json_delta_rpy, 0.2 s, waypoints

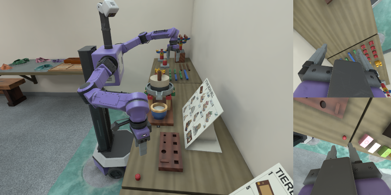R 294 -758 951, 0 1 -100, 37 -93 -1, 40. L 579 117 1082, 0 0 -100, -64 77 0, 94. Base. Camera 325 -1219 1434, 1 88 -47, 100 -3 -4

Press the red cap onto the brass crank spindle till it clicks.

{"right": {"position": {"x": -23.7, "y": -19.8, "z": -99.5}, "rotation": {"roll": -0.3, "pitch": 0.0, "yaw": 0.3}}, "left": {"position": {"x": -0.3, "y": -0.2, "z": 0.8}}, "base": {"forward": -0.2, "left": 0.0, "turn_left": 0.0}}
